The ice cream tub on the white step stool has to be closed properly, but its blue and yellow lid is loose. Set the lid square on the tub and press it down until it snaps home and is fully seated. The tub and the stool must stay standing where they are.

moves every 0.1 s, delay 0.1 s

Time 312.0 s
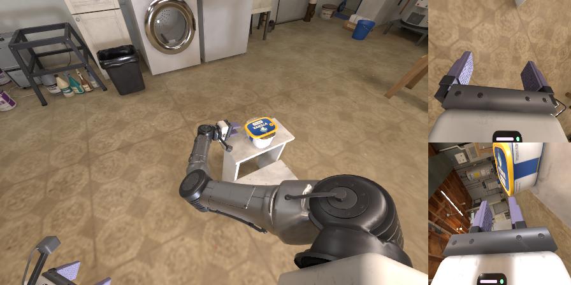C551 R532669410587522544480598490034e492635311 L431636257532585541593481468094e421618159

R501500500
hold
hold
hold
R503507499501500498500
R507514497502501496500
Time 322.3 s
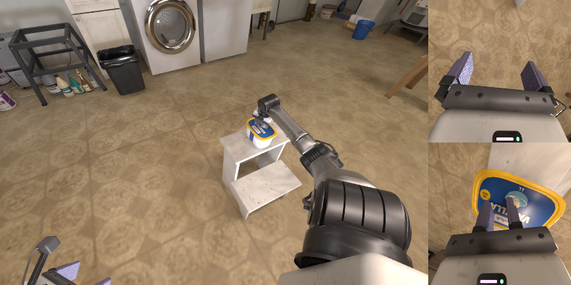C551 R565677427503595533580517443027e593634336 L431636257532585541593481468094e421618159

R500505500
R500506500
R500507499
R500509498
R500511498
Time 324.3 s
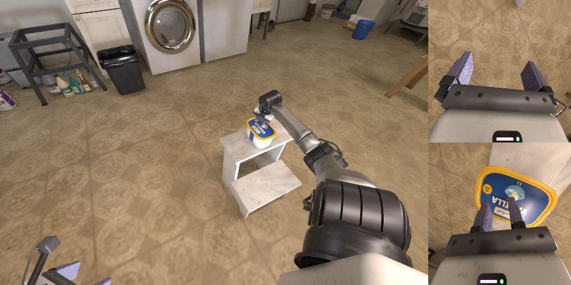C551 R564663423503594533580518443046e597631335 L431636257532585542593481468094e421618159

R497451470500500500540e517497490
R497457464500500500540e523491490
R497464464500500500535e526486491
R497471468e524484493
R497480475499500500500e517488495
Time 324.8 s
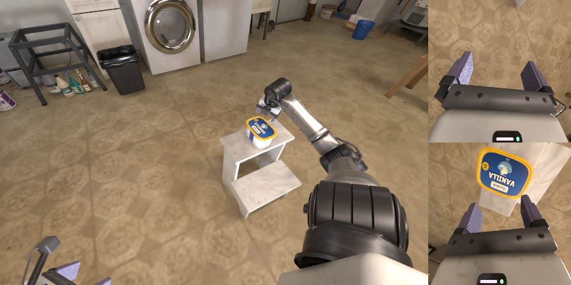C551 R563644406503594533580518443088e609627330 L431636257532585542593480468094e421618159

R498487482e512489497
R499493491e507493499
R500497497
hold
hold
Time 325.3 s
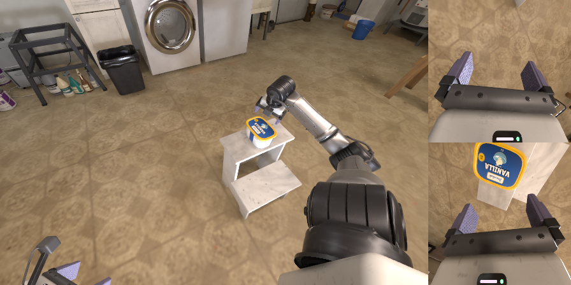C551 R562641403503594533580518443094e612624329 L431637257532585541593481468094e421618159

hold
hold
hold
hold
hold
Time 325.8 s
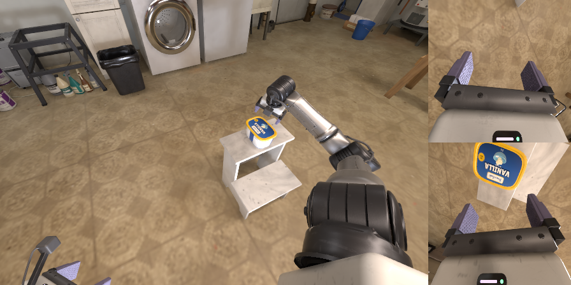C551 R562641403503594533580517443094e612624329 L431637257532585541593481468094e421618159

hold
hold
hold
hold
hold
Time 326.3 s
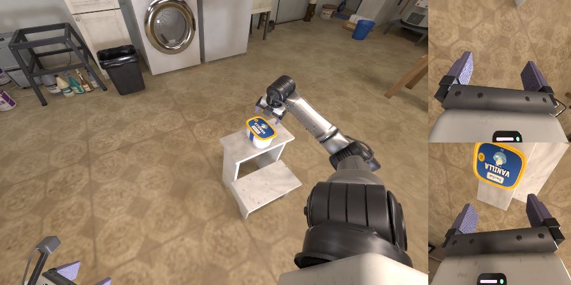C551 R562641403503594533580517443094e612624329 L431637257532585541593481468094e421618159

done
